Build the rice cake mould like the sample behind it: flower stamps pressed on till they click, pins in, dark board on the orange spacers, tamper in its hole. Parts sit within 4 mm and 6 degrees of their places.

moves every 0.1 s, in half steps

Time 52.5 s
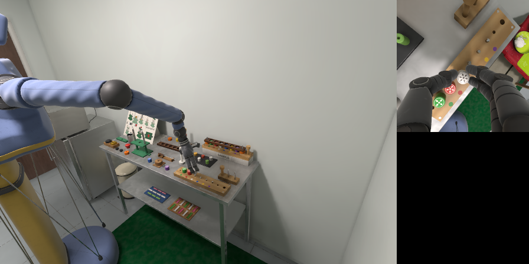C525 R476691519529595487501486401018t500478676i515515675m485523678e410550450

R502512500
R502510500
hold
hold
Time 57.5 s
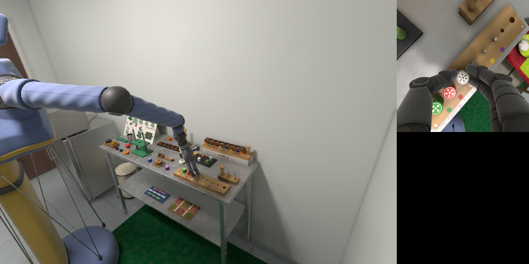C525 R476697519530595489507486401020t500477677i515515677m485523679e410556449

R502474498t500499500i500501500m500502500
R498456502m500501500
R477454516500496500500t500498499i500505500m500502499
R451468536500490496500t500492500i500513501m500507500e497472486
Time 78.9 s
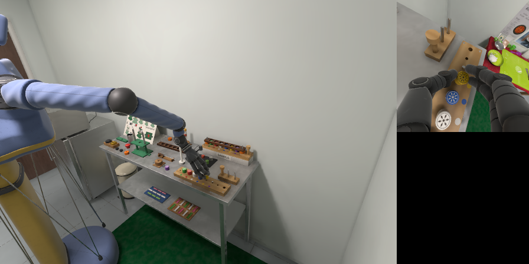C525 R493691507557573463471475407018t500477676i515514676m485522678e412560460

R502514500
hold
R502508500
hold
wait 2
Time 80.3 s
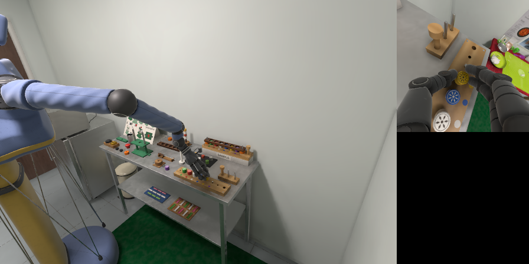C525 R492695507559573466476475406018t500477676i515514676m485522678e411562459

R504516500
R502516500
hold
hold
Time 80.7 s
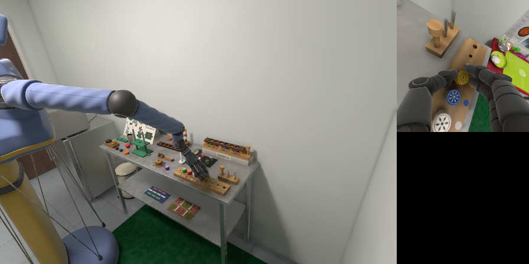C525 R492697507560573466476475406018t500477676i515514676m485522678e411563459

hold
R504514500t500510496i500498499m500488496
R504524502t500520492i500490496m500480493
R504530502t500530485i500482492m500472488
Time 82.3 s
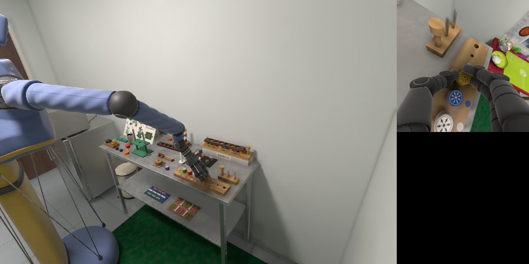C525 R493698508559573466476475406015t500479675i515510675m485524679e411564460

R500498494t500505498i500505501m500490497
R500496496t500506498i500504501m500492497
Rt500506498m500493498
Rt500506498i500502501
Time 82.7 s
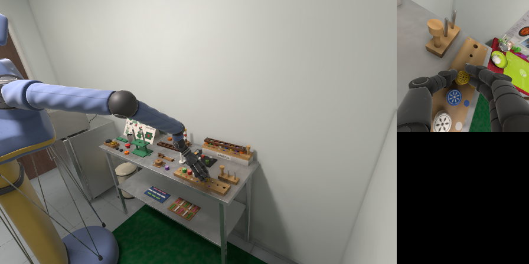C525 R492697507559573466476476406018t500477676i515514676m485522679e411563459

hold
Ri500501501
Rt500505499m500496499
R502498498t500502500m500499500
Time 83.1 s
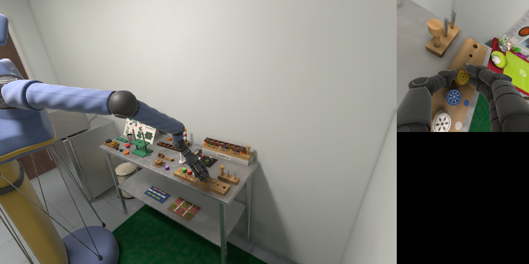C525 R492697507559573466476476406020t500476677i515515677m485522679e411563459

R502494500t500499500m500501500
R496478504t500499500i500502500m500503500
R485462511500498502500t500501499i500499499m500500499e501464484
R462456527502492504500t500498500i500505500m500503500
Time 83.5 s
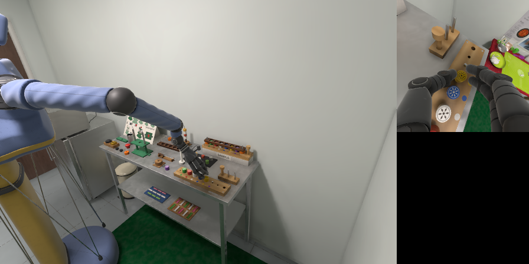C525 R489690509560573467478476406021t500475676i515515676m485523679e411559457

R438466543502488506500t500493500i500512501m500507500
R420484554502486506500t500494500i500513501m500507499
R413500561502486506500t500496500i500510501
R409508561500484506500
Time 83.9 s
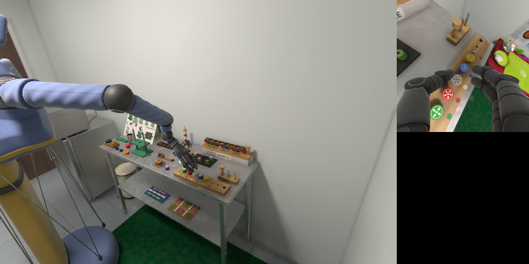C525 R472685520560576474489476403037t500469677i515528677m485530678e411555455

R409510563500484506500t500499500e506490523
R409508561501484508500
R409506561501484508500
R407508559501484508500
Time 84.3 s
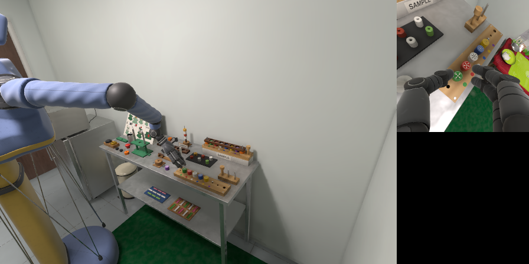C525 R452686533560578482502477403039t500469677i515529678m485530678e412555459

R409508561502484506500
R411508561502482506500e507496541
R415510560501482508500
R428520551502486506500
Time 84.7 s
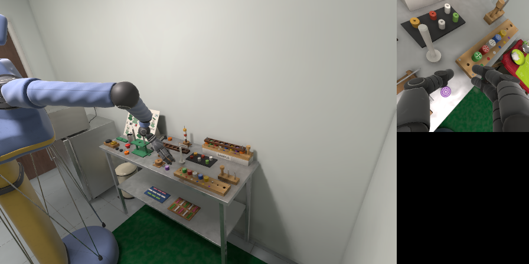C525 R433687546558581491515478404039t500468677i515529678m485530678e413556467

R443532538500492504500
R462536523500496504500
R481530515
R493522508500498502500
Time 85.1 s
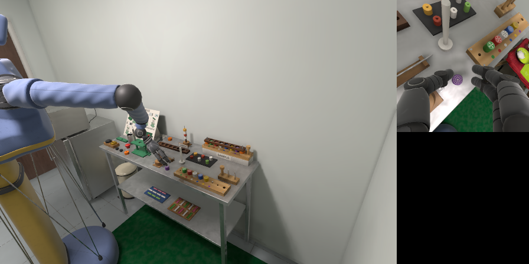C525 R425692551557582492518478404039t500468677i515529678m485530678e413560474

R496516504
hold
R500508502
hold
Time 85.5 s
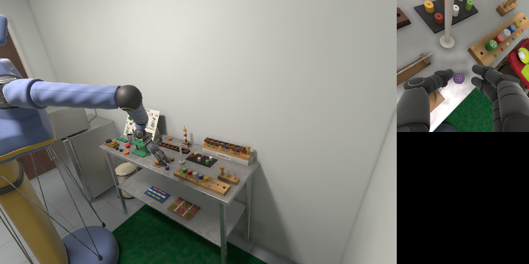C525 R425694552557582492519478404039t500468677i515529678m485530678e413561475

R502506500
hold
hold
R502522498502500500500
R502540500502498500500t500504500i500497500m500496500
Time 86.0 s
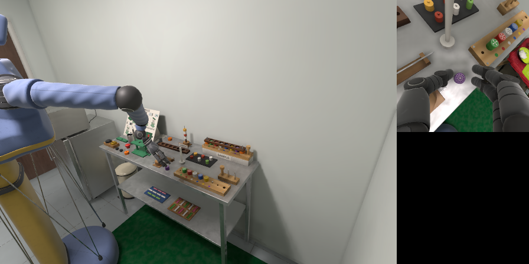C525 R424696551557582493519479404039t500469677i515529678m485530678e413562475

R502546498t500512500i500489500m500489500
R504540500t500508500i500493500m500493500
R502530500t500503499i500498500m500498500e501504508
R502518500t500504498i500497499m500496499
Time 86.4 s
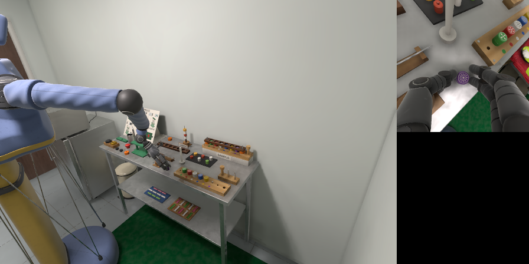C525 R424703552557582493519479404025t500476676i515522678m485525678e413566476

R504510500t500507497i500495498m500493498
Rt500506498i500496498m500494498
Rt500504499i500498499
Rt500501500i500502501m500496499
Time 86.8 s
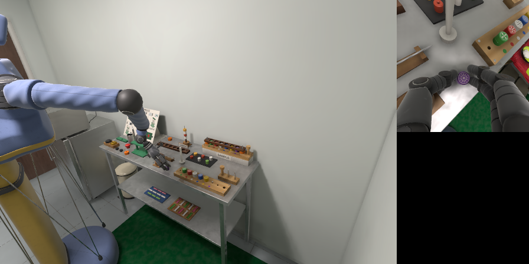C525 R424703552557582493519479404020t500478675i515518676m485524678e413566477

R504502498
R510484495500502500500
R521460488500504500500
R536436479500506500500
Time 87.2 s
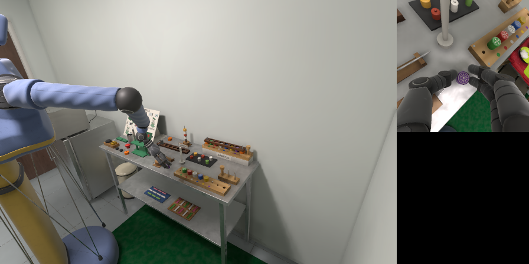C525 R427697550557582493518479404022t500477676i515520677m485524678e413564474

R549426468500508502500
R565428459500510502500i500499500
R576440452500512500500e496450442
R584464446500516500500e494462453
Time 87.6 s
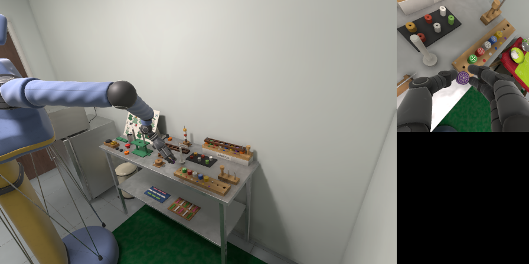C525 R440682541556582489510479403022t500477676i515519677m485524678e412554462

R593486445500520500500
R593502443500520500500
R595506439500520500500
R595510439500518500500t500503499
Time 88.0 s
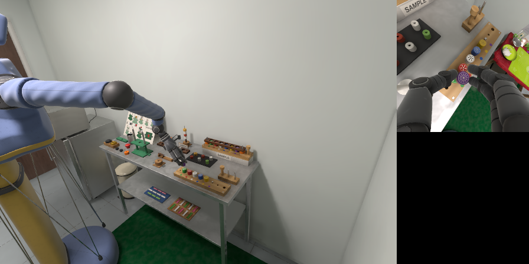C525 R460681528553582480496479402022t500477676i515519677m485524678e411552454

R595510439500518498500t500504499m500495499e495492482
R595508439500518498500i500499500m500494499
R595508441500516498500t500505498i500498499m500493498
R595510439500516500500t500506498
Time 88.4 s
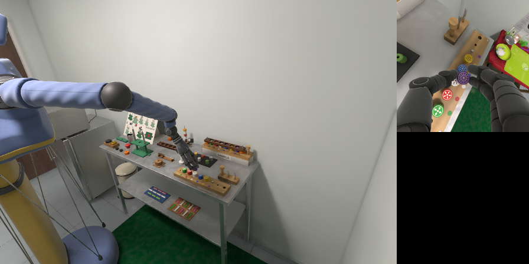C525 R479682515551582474484479404020t500478676i515518677m485524678e410553451

R595510437500518500500t500507498i500497499m500492497
R595508439500518498500
R591512443500516498500
R572524455498512498500m500491497
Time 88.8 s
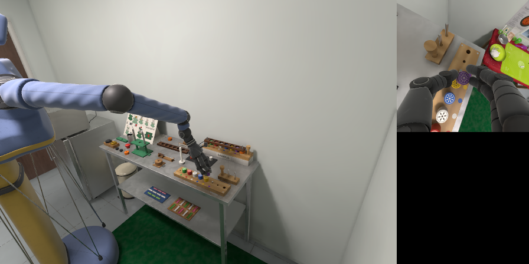C525 R498684503547582467471479406018t500479676i515516676m485524678e411555452

R548538472498508498500e503514516
R523542488500504500500e503510516
R508536497
R502524500
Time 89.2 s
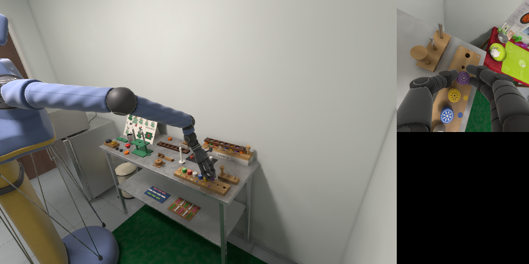C525 R502691500546582466469479407018t500479676i515516676m485524678e411559457

R500518498t500503499i500501501m500493498
R500512498t500501500i500503501m500494499
R502512500
Rm500495499
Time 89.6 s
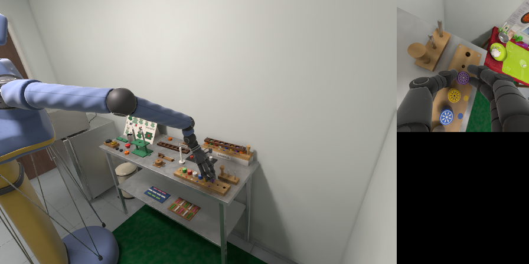C525 R502692500546582466469479407021t500477676i515518677m485523678e411560457

R504508500
hold
hold
hold
R502506498500498500500
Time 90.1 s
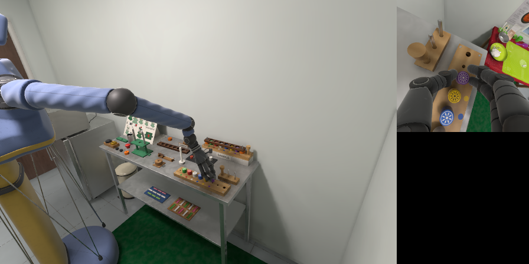C525 R502693500546582466469479407021t500477677i515519677m485523678e411560457

R502508500500494500500
R502508500500494500500
R504510500500494500500
R504512500
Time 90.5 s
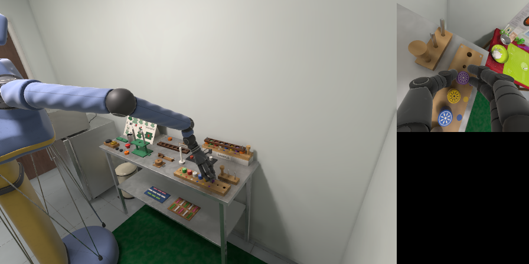C525 R502693500547582468473479406021t500477677i515519677m485523678e411560456

R502514500500496500500
R504514500
R504516500
R504518500
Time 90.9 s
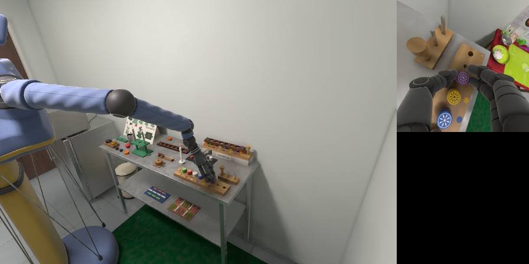C525 R502696500548582468474479406021t500477677i515519677m485523678e411561456

R502518500
hold
hold
Rt500504499m500495498
Rt500503499
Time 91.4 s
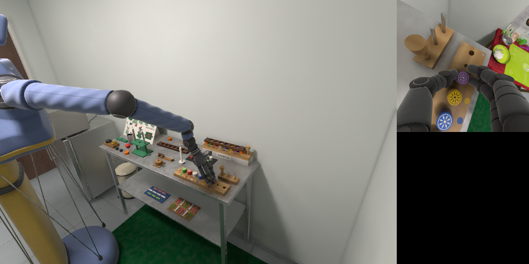C525 R502697500548582468474479406021t500477676i515519677m485523678e411562456

R504508498t500504499i500499500m500494498
R504514500t500509497i500496499m500491497
R504522500t500514495i500492497m500487496
R504528500t500517493i500490496m500484494
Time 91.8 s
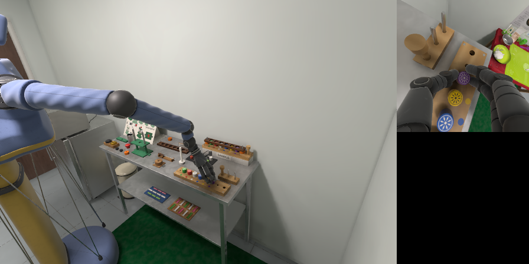C525 R502698501548582468474479406016t500480675i515513675m485524678e411563457

R502534500t500518493i500490496m500480493
R502540500t500518492i500492497m500477492
R502544498t500522490i500492497m500475492
R500544498t500524488i500490496m500473491
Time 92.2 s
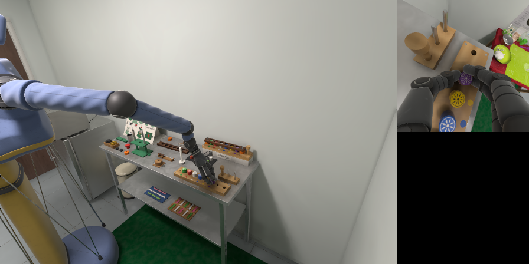C525 R502699502548581468474479406011t500484673i515509673m485527677e411564459

Rt500524488i500489495m500471490
Rt500524488i500488495m500470490
R498540494
R498538494t500521490i500490496m500471491
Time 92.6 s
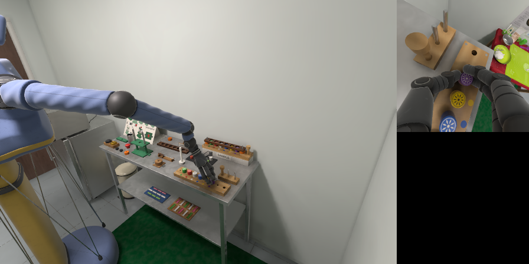C525 R503699502548581468474478406010t500485672i515509673m485528677e411565460

R497528492t500516493i500494498m500475493
R497518492t500511496i500498500m500479495
R497508490t500507499i500502502m500484497
R497500490t500505499i500504502m500486497
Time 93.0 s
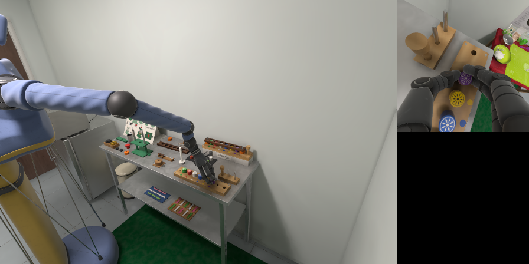C525 R502698501548582468474479406013t500483674i515509674m485527678e411564459

R497498492t500504499i500505502m500488498
R498498494t500504499i500505502m500490498
R500496494i500504501m500492498
R500496496t500505498i500503501m500494498
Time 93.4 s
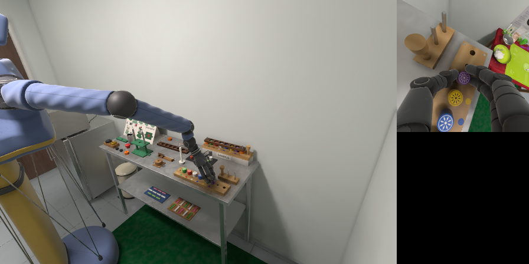C525 R502697501548582469474479406018t500479676i515515676m485524679e411562456

hold
Rt500506498
Ri500501500m500496499
hold
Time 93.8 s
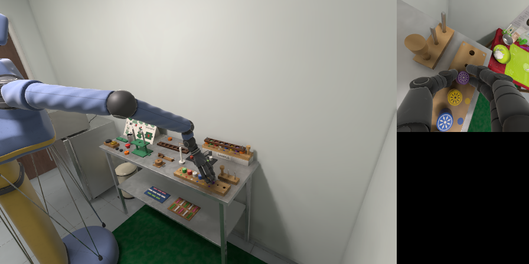C525 R502697501548582469474479406020t500478676i515516676m485524678e411562456

Rt500505498m500497499
R502500498t500502499m500499500
R502494498t500499500m500501500
R502476498t500498500i500502500m500503500
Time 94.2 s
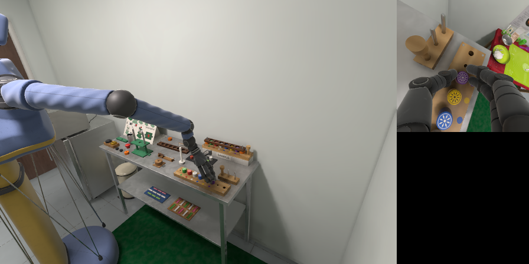C525 R502695500548582468474479406022t500476677i515517676m485524679e411562455

R506460500502502500500t500501500i500499500m500500499
R520452504506504496500i500501501m500498500
R536456505513504493500i500502501m500497500
R556466506521506490500i500504501
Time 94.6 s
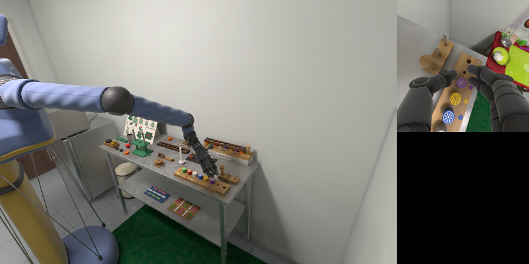C525 R506684501550582473471486405021t500477677i515518677m485523678e410557451

R569478509527508488500
R573484510529510486500m500499500e492488467
R573484510531510484500
R564488509531510482500i500501501
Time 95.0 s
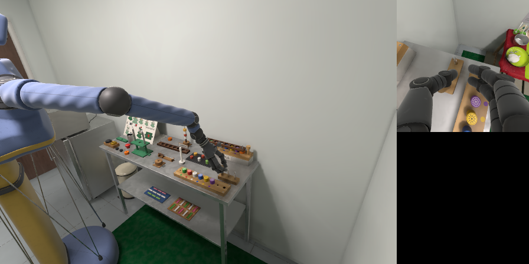C525 R521680504557581486464509407021t500477677i515521677m485522678e409556447

R554498508529508482500
R550510506523506486500
R550520506517504489500
R540526507511502493500
